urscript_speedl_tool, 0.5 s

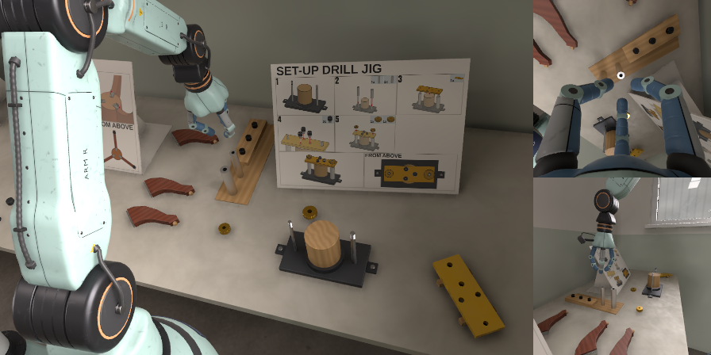R -234 725 790, 4 99 13, 97 -7 22, 29, tips 0 -23 147, 20 11 146, -20 12 147. Base. Camera 904, -13 75 65, 99 17 0

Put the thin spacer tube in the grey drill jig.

speedl(in_tool([0.009, -0.001, 0.071, 0.10, -0.19, 0.04]), a=5)
rq_move(202)
set_thumb([0.000, 0.000, 0.000])
set_index([0.000, 0.000, 0.000])
set_middle([0.000, 0.000, 0.000])
set_base([0.000, 0.000, 0.000])
